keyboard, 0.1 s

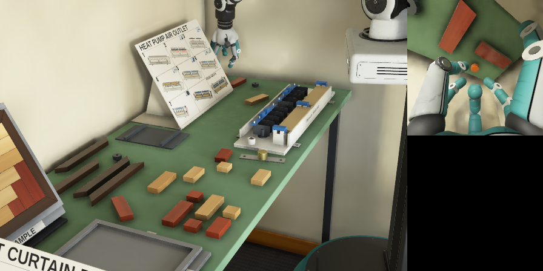R 68 615 2163, -1 99 17, -64 -14 76, 37, tips 0 -33 146, 102 -33 135, 16 21 147, 12 -17 93, -26 -8 146. Base. Camera 688, -1 40 92, 100 3 0

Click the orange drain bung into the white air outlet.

> f8 w2 x1 index 1 0 -1
